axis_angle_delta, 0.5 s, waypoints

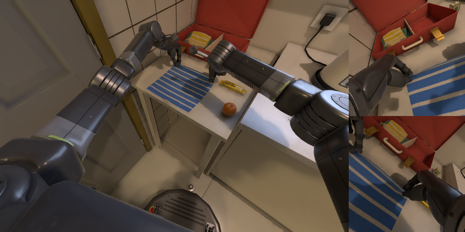R 660 43 864, 5 10 -99, 99 -15 3, 0, tips 14 41 126, 23 49 125, 7 50 125, -10 43 56, -22 41 51. L 735 234 862, -3 -21 -98, -97 26 -3, 0, tips 15 -36 125, 25 -49 125, 8 -49 126, -10 -43 56, -22 -42 51. Base. Head 19 50. Camera 109 26 1319, 53 20 -82, 32 -95 -3

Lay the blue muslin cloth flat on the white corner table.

right position: 0.6 -0.1 -0.4; rotation: -0.13 -0.99 0.00 1.8; gripper: 1.2; thumb: 0.1 -1.0 -0.1; index: 0.1 1.3 0.1; middle: 0.0 1.3 0.0; ring: 0.0 -0.2 0.6; little: 0.1 -0.2 0.7
left position: 0.5 -0.1 -0.3; rotation: -0.25 -0.97 -0.02 1.5; gripper: 1.3; thumb: 0.0 0.6 -0.1; index: 0.0 -1.4 0.0; middle: -0.1 -1.3 -0.1; ring: 0.0 0.3 0.8; little: 0.1 0.3 0.6
base: 0.0 0.0 0.0
head: -0.2 -1.1
